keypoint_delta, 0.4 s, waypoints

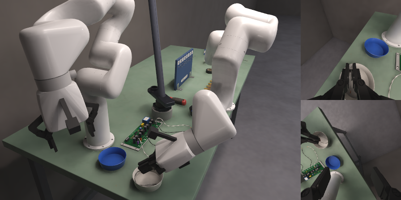R -202 367 486, 13 99 -3, -85 9 -52, 89. L -12 507 533, -84 55 -1, -2 0 100, 7. Camera 594, 0 47 89, 100 0 0

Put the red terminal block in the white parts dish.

L504543499500500492500500505
